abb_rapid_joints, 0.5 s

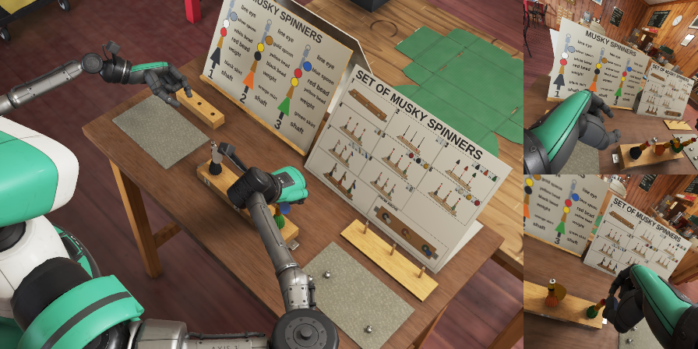R joints 94 49 -98 115 -133 66 -91, 524 -103 153, 10 17 -98, 99 -15 8, 0, tips 18 35 106, 19 55 108, 7 44 67, -10 41 60, -22 41 54. L joints 17 60 -12 99 101 -41 27, 542 257 178, 12 -86 -50, -99 -13 0, 14, tips 15 -27 124, 15 -68 126, 6 -43 74, -10 -40 66, -21 -39 60. Torso joints 312. Base. Camera -10 -590 1181, 42 43 -80, 72 -69 1
T_ROB_R: MoveAbsJ [94.2,49.0,-97.7,115.1,-133.3,66.5,-90.8], vmax, fine, tool0;
T_ROB_R: g_MoveTo 0.0;
T_ROB_R: Set_thumb [17.8,34.8,105.9];
T_ROB_R: Set_index [18.9,54.9,107.5];
T_ROB_R: Set_middle [6.6,43.6,67.5];
T_ROB_R: Set_ring [-10.3,41.1,59.9];
T_ROB_R: Set_little [-21.5,40.7,54.2];
T_ROB_L: MoveAbsJ [16.8,59.8,-11.6,99.1,101.4,-41.2,26.8], vmax, fine, tool0;
T_ROB_L: g_MoveTo 14.1;
T_ROB_L: Set_thumb [14.7,-26.5,124.2];
T_ROB_L: Set_index [15.0,-67.8,125.6];
T_ROB_L: Set_middle [6.3,-43.4,74.4];
T_ROB_L: Set_ring [-10.0,-39.9,65.7];
T_ROB_L: Set_little [-21.3,-38.9,59.7];
Set_torso [311.9];
Set_base [0.0,0.0,0.0];

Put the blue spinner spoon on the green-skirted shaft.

T_ROB_R: MoveAbsJ [92.8,48.7,-98.3,114.6,-135.1,65.4,-90.0], vmax, fine, tool0;
T_ROB_R: g_MoveTo 0.4;
T_ROB_R: Set_thumb [17.8,36.7,104.9];
T_ROB_R: Set_index [19.3,52.4,106.4];
T_ROB_R: Set_middle [6.6,43.7,67.6];
T_ROB_R: Set_ring [-10.3,42.0,59.2];
T_ROB_R: Set_little [-21.5,41.0,53.4];
T_ROB_L: g_MoveTo 14.0;
T_ROB_L: Set_thumb [14.8,-26.5,124.3];
T_ROB_L: Set_index [14.6,-66.8,125.5];
T_ROB_L: Set_middle [6.2,-43.4,74.1];
T_ROB_L: Set_ring [-10.0,-40.0,65.5];
T_ROB_L: Set_little [-21.4,-39.3,59.3];
Set_base [0.0,0.1,0.0];
